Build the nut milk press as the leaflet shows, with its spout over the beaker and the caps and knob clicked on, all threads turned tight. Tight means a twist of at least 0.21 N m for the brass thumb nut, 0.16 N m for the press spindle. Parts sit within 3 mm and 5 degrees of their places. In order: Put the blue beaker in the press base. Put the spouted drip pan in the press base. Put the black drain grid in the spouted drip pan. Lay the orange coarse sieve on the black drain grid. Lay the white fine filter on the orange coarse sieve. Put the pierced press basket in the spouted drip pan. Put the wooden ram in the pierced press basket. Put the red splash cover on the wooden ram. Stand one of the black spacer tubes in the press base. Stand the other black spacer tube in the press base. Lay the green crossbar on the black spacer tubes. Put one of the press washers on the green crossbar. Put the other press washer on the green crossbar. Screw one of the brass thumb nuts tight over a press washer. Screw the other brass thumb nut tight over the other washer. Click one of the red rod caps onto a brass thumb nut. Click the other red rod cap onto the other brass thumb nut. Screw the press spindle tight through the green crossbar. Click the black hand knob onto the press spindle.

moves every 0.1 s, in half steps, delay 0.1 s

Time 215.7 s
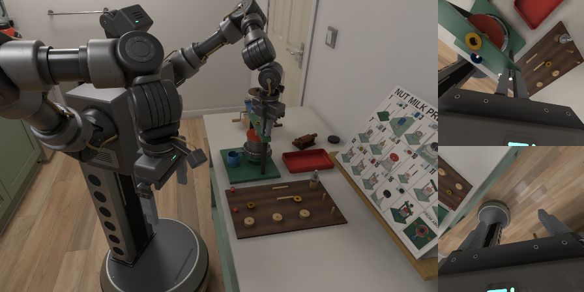C534 R471607362500600500463500407110e407536362 L538639476500600501564501423011e524553535

L500478500
L497456499500498500500
L486444494499492498500
L469456486500484500500
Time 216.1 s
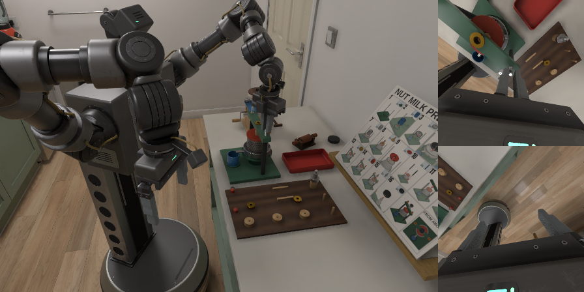C534 R471607362500600500463500407110e407536362 L538634476500600500565501424011e523551535

L446496475500476500500
L433540468500466500506
L432576466500454500500
L441592471498444501510e528552457
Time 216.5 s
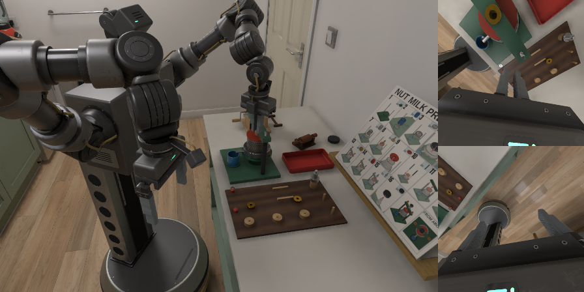C534 R470607362500600500463500407110e407536362 L527635471501600500578500437014e522550533

L448602476498440501500
L455604480498442501503
L457604481500444500500
L459604480500448500504
